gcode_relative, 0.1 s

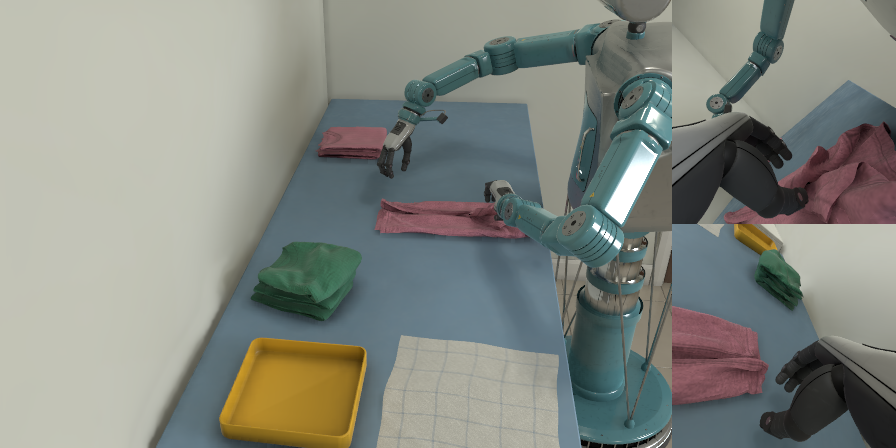R 605 -100 98, -1 0 -100, 64 77 -1, 38, tips 15 20 124, 21 73 125, 4 74 126. L 335 30 68, 19 -56 -81, -27 76 -59, 38, tips 15 -20 124, 21 -73 125, 4 -73 125. Base. Camera 429 1620 966, 17 -84 -52, -98 -18 -4

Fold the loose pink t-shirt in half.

T1 G91 G1 X-0.1 Y1.1 Z-1.1 A0.0 B0.0 C0.0 S38.3
T2 G91 G1 X6.7 Y7.6 Z6.5 A1.7 B0.8 C1.0 S38.3
